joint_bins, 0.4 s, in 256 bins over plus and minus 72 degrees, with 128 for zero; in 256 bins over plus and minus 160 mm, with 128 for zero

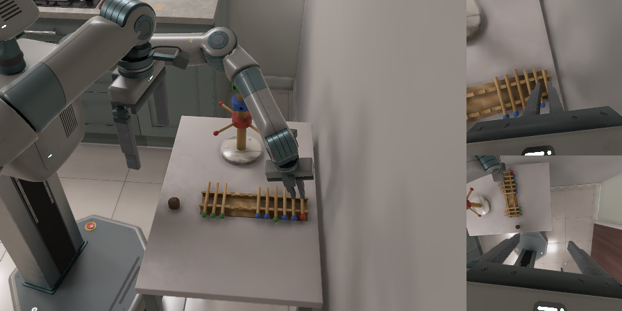R joints 133 32 -94 96 -51 105 -112, 498 -157 482, 0 0 -100, 0 -100 0, 128. L joints 99 13 -119 68 -91 74 -26, 781 161 68, 21 27 -94, 96 12 24, 16. Torso joints 602. Base. Camera 861 -749 1082, -22 69 -69, 95 30 0

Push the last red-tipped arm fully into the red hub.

128 128 128 128 128 128 128 255 126 126 128 123 128 129 131 32 128 128 128 128
